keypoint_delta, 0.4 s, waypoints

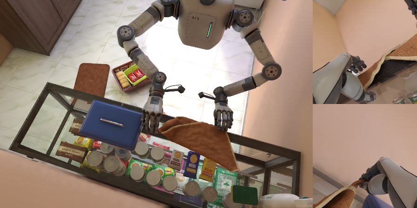R -29 855 259, -12 58 -81, -10 -82 -57, 0, tips 15 42 125, 21 52 126, 5 45 124, -13 47 121, -28 49 109. L 261 984 305, -17 23 -96, 1 97 24, 66, tips 15 -5 125, 21 -87 126, 4 -85 126, -12 -86 122, -27 -86 109. Camera 1949, -2 91 40, 100 3 0

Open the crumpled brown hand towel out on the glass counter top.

R500500500500504503499496497t506541476i497474487m500491494r500500500l500500500 L503490501499488497500510503t500496500i500507500m500508500r500508500l500508500
